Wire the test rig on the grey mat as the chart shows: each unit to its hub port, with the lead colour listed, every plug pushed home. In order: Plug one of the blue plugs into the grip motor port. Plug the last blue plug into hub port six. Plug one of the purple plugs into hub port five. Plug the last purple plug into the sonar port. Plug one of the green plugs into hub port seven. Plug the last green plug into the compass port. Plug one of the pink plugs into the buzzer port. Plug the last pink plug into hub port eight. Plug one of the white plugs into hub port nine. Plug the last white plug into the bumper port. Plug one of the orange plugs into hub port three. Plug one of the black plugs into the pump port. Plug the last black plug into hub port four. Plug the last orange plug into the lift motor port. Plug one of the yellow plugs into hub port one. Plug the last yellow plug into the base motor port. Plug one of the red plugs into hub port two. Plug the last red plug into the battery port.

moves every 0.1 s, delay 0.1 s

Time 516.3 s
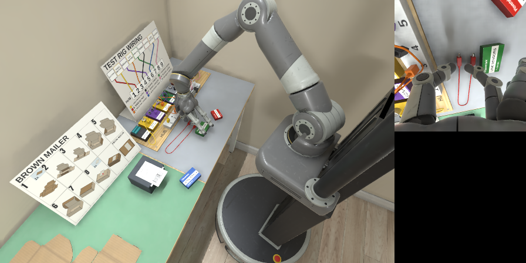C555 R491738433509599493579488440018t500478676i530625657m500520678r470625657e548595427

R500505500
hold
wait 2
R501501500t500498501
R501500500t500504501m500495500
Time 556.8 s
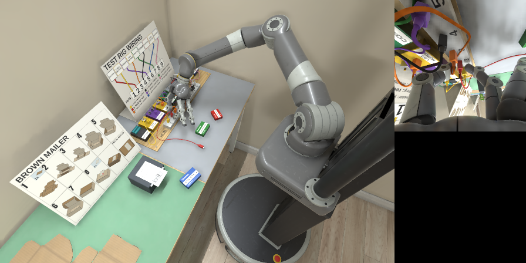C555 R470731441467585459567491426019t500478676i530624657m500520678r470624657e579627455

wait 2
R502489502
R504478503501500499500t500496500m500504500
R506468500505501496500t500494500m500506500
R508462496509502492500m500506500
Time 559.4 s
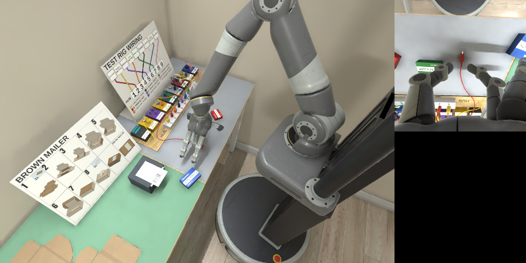C555 R506729400500600500454500411031t500472676i530625657m500526678r470624657e553574409

R498518497500490501500
R498520497500490500500t500505500m500495500
R499517498501494500500t500505499i500498501m500493498r500499501
R499513499501497501500t500501500i500500499m500499500r500500499
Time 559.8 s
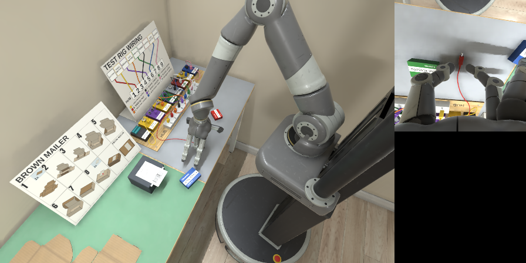C555 R506737399500600500465500406021t500477676i530624657m500521678r470624657e547579409

R500509500500499500500i500501499
R500505500m500501501r500501499
Rr500505496
Rr500505496
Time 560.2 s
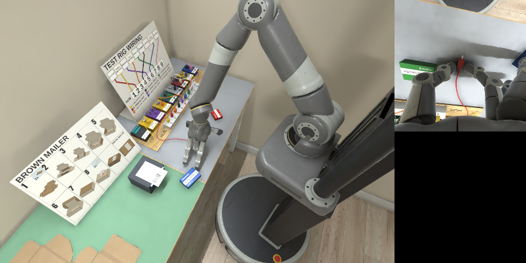C555 R506740398500600500467500406018t500478676i530625656m500520678r470621660e545581409

Rr500502498
Rm500501500
Rr500501499
Rt500503500m500496500r500502498
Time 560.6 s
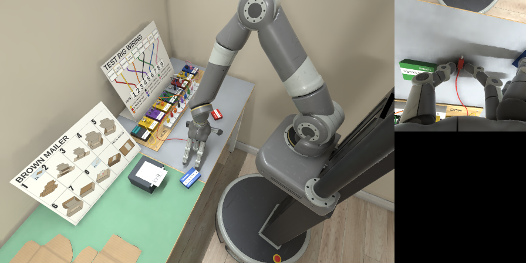C555 R506740398500600500467500406018t500478676i530625657m500520678r470622659e545581409

Rt500504500m500495500
hold
Rt500505500m500495500
Rt500505500m500495500
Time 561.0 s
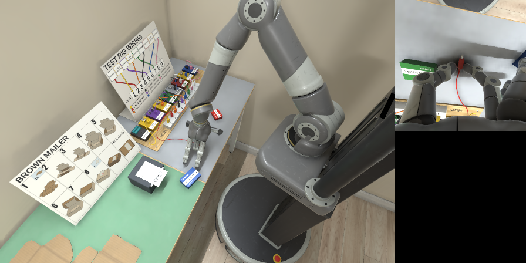C555 R506740399500600500467500406012t500480676i530625657m500515678r470622659e545580409

Rt500505500m500495500
Rt500502499m500498499
R500502499t500505498i500495504m500494497r500500499
Ri500493506m500493496r500496503
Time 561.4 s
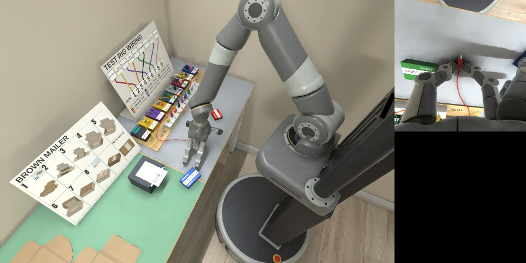C555 R506740399500600501467501406009t500481676i530625657m500513678r470622660e545580409

R500500500500500500500t500506498i500493506m500493497r500494505
R500500499i500492506r500496503
Rt500506498i500492506r500497502
R501500499499500501500i500492505
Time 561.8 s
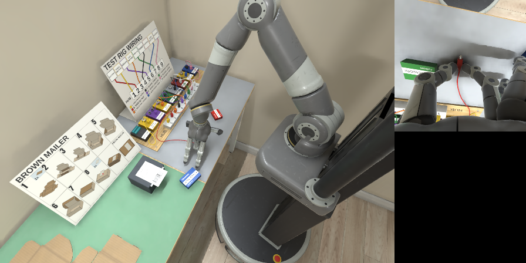C555 R506740399500600501467501406008t500481676i530615664m500512678r470612667e545580409

R500499499i500492505
R500496500i500492505r500502498
R500494500i500493504
R501493500i500493504
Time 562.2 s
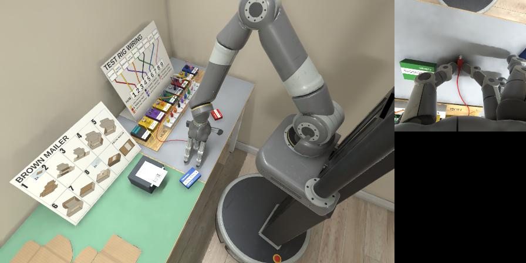C555 R506739398499600500467500406007t500482676i530606671m500512678r470607671e546579409

R500492500
hold
hold
R500500501
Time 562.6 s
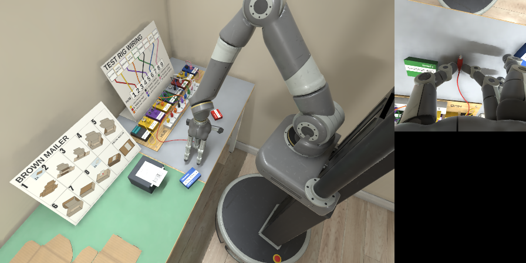C555 R506736398499600500467500406007t500482676i530600674m500512678r470605672e548578409

hold
R500497501
R500486503500498499500
R500473506500496499500
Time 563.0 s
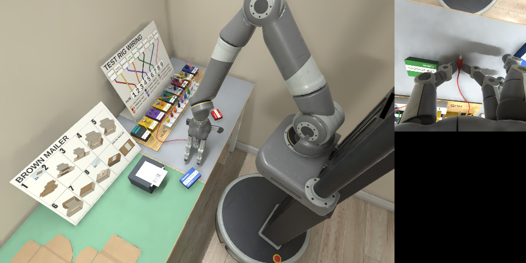C555 R506735399500600500467500406007t500482676i530600674m500512678r470605672e550577410

R499460509500495500500
R499452511500494500500
R499448513500493500500
R499449517499493499500
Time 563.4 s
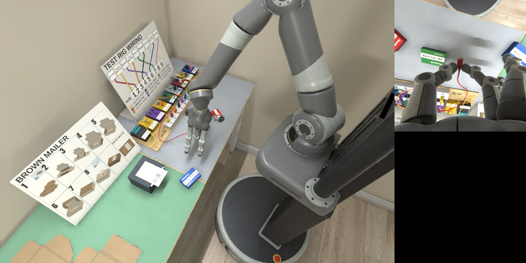C555 R505716403499600501476501403007t500482676i530600674m500512678r470605672e567566408

R500454527499492499500
R501462538499491499500
R502477549500490499500
R503490557500490499500
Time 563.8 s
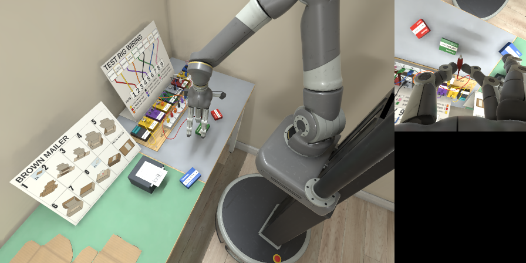C555 R505697417500600500489500401007t500482676i530600674m500512678r470605672e579562408

R505500561500491500500
R505505562500491500500
R505506561500491500500
R505506561501491500500
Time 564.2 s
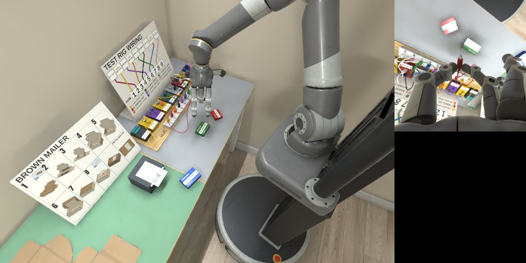C555 R507697443500600499504499400007t500482676i530600674m500512678r470605672e582570421

R506505561501491500500
R506505560501491500500e505525528
R504507559501491500500
R504509558501492500500
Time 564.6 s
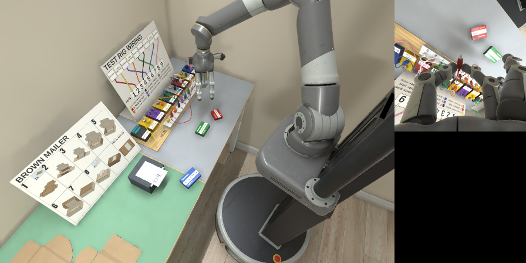C555 R509700470501600499518499402007t500482676i530600674m500512678r470605672e584581433

R502514553501492500500
R499521547501493500500
R497528537501495500500
R495533529501496501500
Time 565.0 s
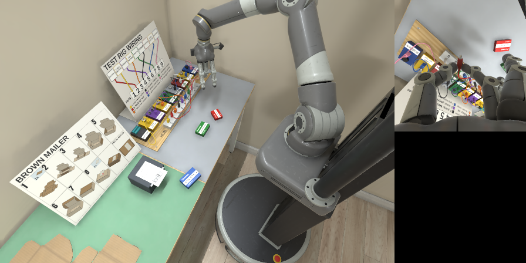C555 R509708493501600499529499404007t500482676i530600674m500512678r470605672e580596443

R494535521
R494535515502499500500
R495532508502499500500
R496526502
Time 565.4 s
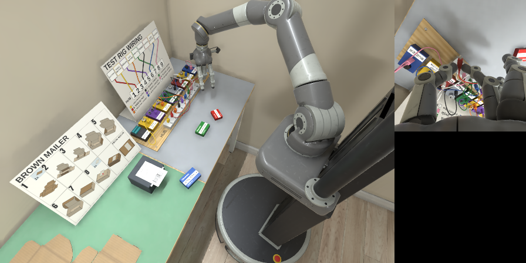C555 R507723502501600499533499405007t500482676i530600674m500512678r470605672e575609448

R498515500
hold
R500500499
hold
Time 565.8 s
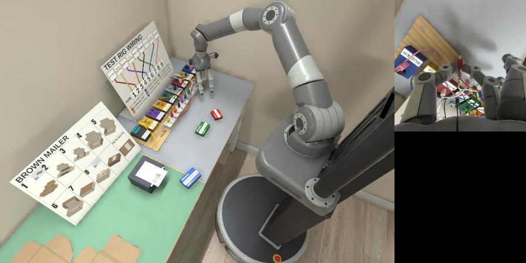C555 R507729502501600500533500405007t500482676i530600674m500512678r470605672e574611449

hold
R500503499
R500507499
R500508499
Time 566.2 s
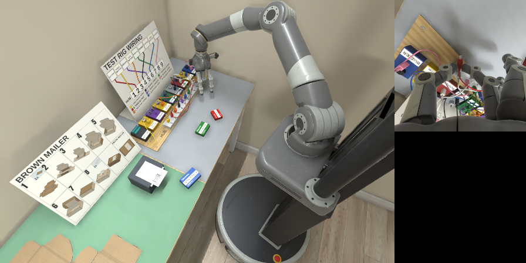C555 R507729502501600500533500405007t500482676i530600674m500512678r470605672e574611449

R500507499500500501500
R500504499
hold
R500500500
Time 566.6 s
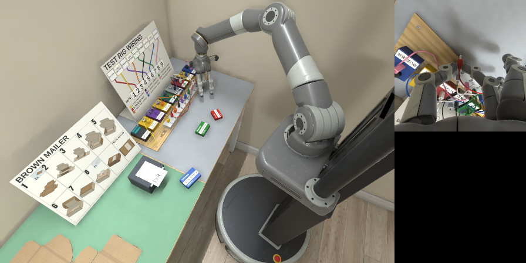C555 R507732501500600500533500405007t500482676i530600674m500512678r470605672e574612450

hold
Rm500495499
R500502500i500502499m500496499r500507495
R500504500t500505498i500504498r500508495
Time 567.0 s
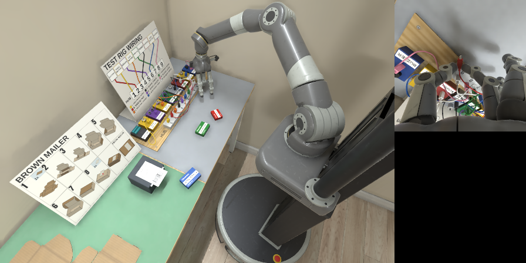C555 R507732502500600500533500405008t500482676i530600674m500513678r470605672e574612450

R500505500t500504498i500505497r500509494
R500505500t500503499i500505497r500508494
Rt500502500i500505497m500495499r500506495
Ri500505497
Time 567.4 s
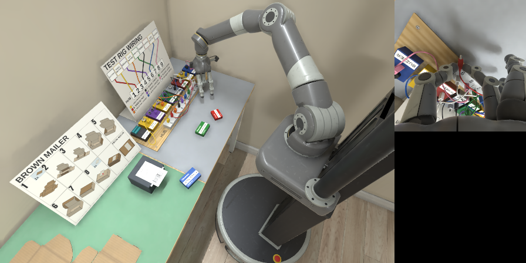C555 R507733502500600500533500405008t500483675i530605671m500514679r470612668e574613450

Rm500495498r500505496
Rt500502499i500503498r500507495
Ri500503498
R500500500500500499500t500503499m500495499
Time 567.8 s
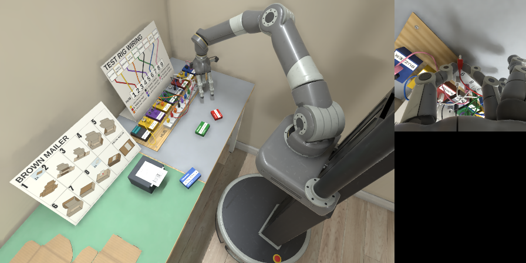C555 R507734502500600500533500405006t500483676i530610668m500512678r470613667e574613450

R500501500502500493500t500504499i500498501m500493498r500501499
R500501500504500487500i500494504m500492497r500497502
R499501499505500483500i500493504r500496503
R500502500506500482500t500505498i500493504r500495504
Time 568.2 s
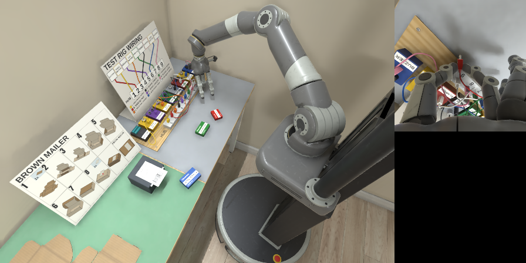C555 R507734502512599504533500405007t500483676i530607669m500513679r470614666e563614447

R501503501506500482500i500495503r500495504
R501503500506500481500i500496502r500498502
R500504500506500481500
R499505500507500482500
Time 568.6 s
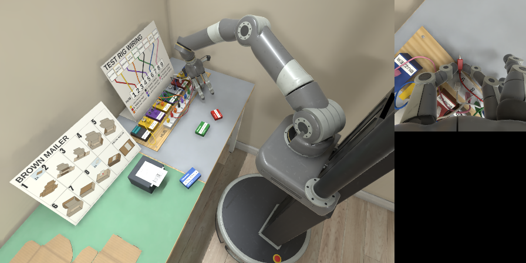C555 R508735502538592512533499405007t500483676i530601673m500513679r470610669e546622440

R499506499506500483500
R498505499505500484500r500498501
R498505499504500489500
R498504499503499494500
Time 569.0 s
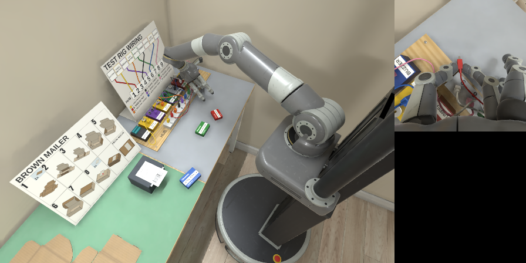C555 R508737502558579519532499405006t500483675i530600673m500513678r470609669e534635433

Rr500497502
hold
R502495501500500501500
R504487502499500503500e512481507
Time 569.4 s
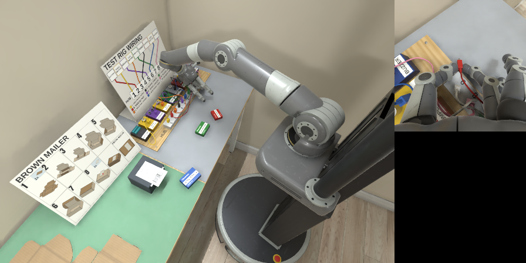C555 R507737502560577521533500406007t500483675i530600673m500514678r470606671e533635433

R505480502497500508500
R504478501496501511500
R503484501497501508500
R501494500
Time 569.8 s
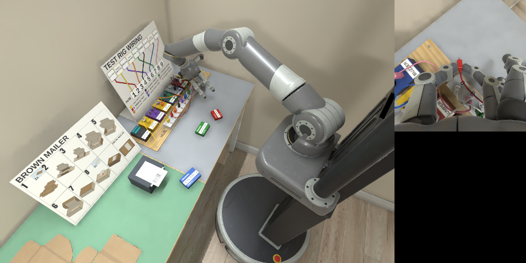C555 R509730502552583518533500406007t500483676i530600673m500514678r470605672e541624436

hold
hold
hold
hold
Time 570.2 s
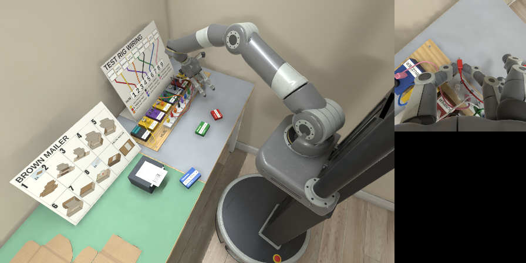C555 R509728502550585517533500405007t500483676i530600673m500514678r470605672e542622437

R504487494498500507500t500507498i500502500m500488495r500501499
R508472487495500515500t500514494i500503499m500477489r500502498
R512460480494500520500t500522490i500501500m500466481r500500499
R509458471493500521500t500523489i500497501m500464480r500496502
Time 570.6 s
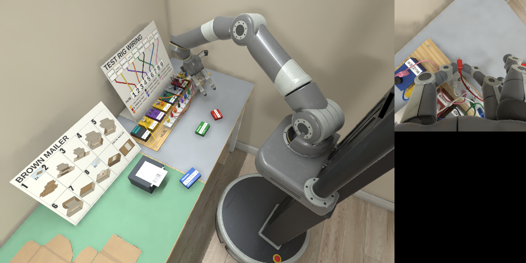C555 R511721499537592513533500406006t500484675i530602673m500513678r470606671e557603439

R499461460493501517500i500496502r500492504
R492466451494503512500i500495502r500492504
R487470446496503509500i500496502r500493503e523466481
R486471445496503507500i500496502r500496502
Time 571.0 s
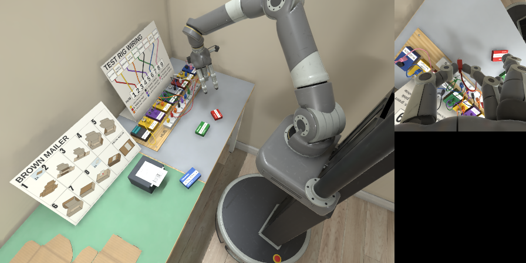C555 R510705480515599506531501405005t500484675i530598675m500512678r470598674e573583432

R486472445496503507500
R484474444496503507500
R481478444496503507500
R478482445496503507500
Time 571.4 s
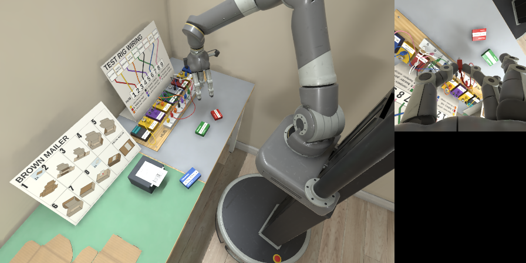C555 R503693455505600501526500404005t500484675i530595676m500512678r470595676e578572421

R474488447496503507500
R471493448496503507500
R468498450496502507500
R465502452497502507500
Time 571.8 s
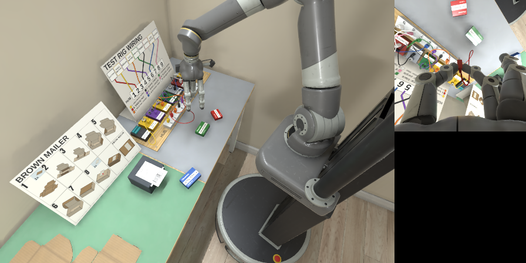C555 R491688432494600497522498402005t500484675i530595676m500512678r470595676e576567414

R464504453497502508500
R464505454497502508500e485504500
R462507460496502509500
R459511468496502510500
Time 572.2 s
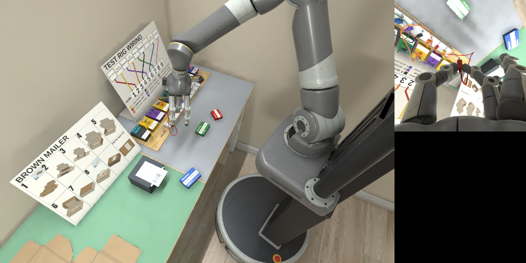C555 R475690411483598493519496402005t500484675i530595676m500512678r470595676e569569414

R456516481496502510500
R456520494496502511500
R458523507496501512500
R461524514496500512500
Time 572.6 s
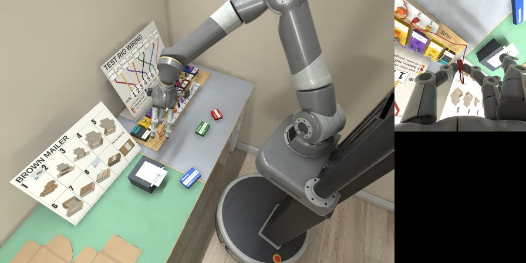C555 R456698404469594488517493402005t500484675i530595676m500512678r470595676e558579419

R463524517496501511500
R464525518497501510500
R471527515498500509500
R479529511499500507500
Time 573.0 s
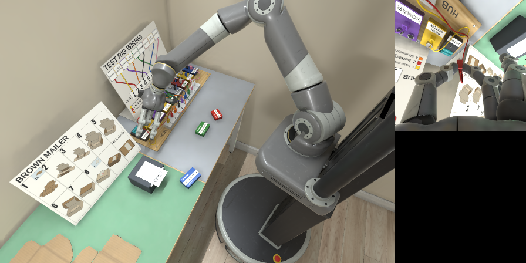C555 R440708411456588483518490402005t500484675i530595676m500512678r470595676e551594429

R488529506
R494527503
R497526502
R497523502
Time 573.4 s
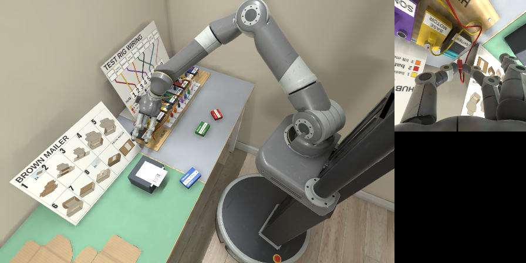C555 R435721413452586482518490402005t500484675i530595676m500512678r470595676e546603432

R498514501
hold
hold
hold
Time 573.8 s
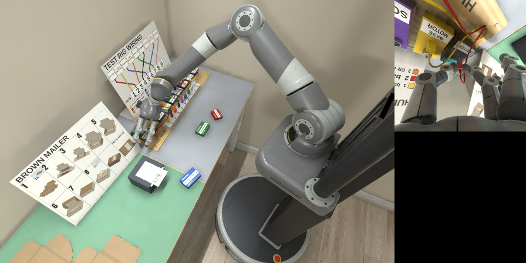C555 R434726413452586482518490402005t500484675i530595676m500512678r470595676e545605432

hold
R500505501500500501500
R501510502501500502500
R501511502
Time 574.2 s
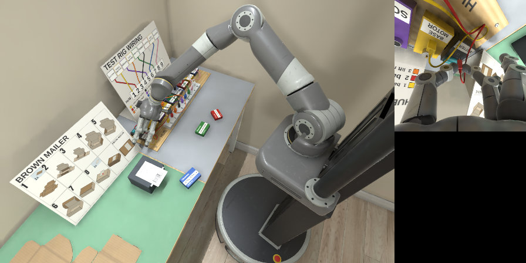C555 R434727414451585483518491402005t500484675i530595676m500512678r470595676e545606432

R500508500
R500505500
hold
hold
